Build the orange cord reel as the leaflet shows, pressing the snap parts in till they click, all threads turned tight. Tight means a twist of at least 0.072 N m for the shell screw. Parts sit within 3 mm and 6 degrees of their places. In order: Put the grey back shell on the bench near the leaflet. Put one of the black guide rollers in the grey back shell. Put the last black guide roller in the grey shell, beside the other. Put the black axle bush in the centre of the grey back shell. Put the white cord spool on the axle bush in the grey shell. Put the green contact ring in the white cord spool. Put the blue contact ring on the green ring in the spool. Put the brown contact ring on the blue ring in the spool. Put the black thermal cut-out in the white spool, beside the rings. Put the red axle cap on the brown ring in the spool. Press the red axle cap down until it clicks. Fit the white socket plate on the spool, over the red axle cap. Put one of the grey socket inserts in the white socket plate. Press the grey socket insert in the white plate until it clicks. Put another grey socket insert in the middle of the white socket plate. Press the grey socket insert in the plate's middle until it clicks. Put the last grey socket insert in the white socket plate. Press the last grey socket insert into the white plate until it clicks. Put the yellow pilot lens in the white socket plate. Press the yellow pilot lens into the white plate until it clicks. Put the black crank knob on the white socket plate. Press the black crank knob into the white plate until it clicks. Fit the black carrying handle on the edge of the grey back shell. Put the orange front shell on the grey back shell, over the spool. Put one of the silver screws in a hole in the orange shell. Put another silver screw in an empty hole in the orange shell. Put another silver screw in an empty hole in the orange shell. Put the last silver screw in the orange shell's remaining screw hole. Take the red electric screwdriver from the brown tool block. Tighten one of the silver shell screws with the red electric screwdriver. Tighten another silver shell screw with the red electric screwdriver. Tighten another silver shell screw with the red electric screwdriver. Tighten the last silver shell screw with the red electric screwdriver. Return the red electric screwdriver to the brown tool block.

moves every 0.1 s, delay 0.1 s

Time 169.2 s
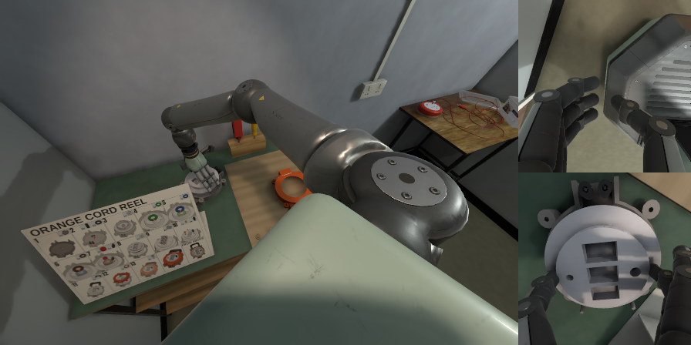C552 R435667374502600499578497437106t500435645i523586642m500559646r477588641e496562352 L436775191500600500571500571013t500517645i523485647m500485647r477485647e417629186 E454552

hold
Rt500499501m500500499
Rt500499501
R501499499t500495500i500501499m500505500
Rt500494500i500509494m500508501r500507495
Rt500496500i500510493r500511492
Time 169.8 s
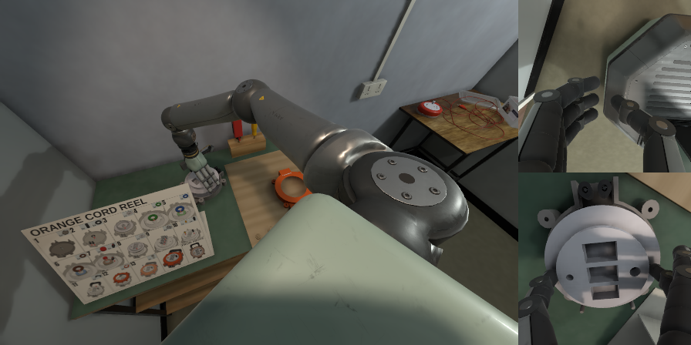C552 R435667374502600499578497437112t500432646i523586642m500562646r477588640e496562352 L436775191500600500571500571013t500517645i523485647m500485647r477485647e417629186 E454552

Ri500511492m500502500r500511492
Rt500501500i500509493r500508493
Rt500502500i500508494m500499500r500505496
Rt500502499r500503497
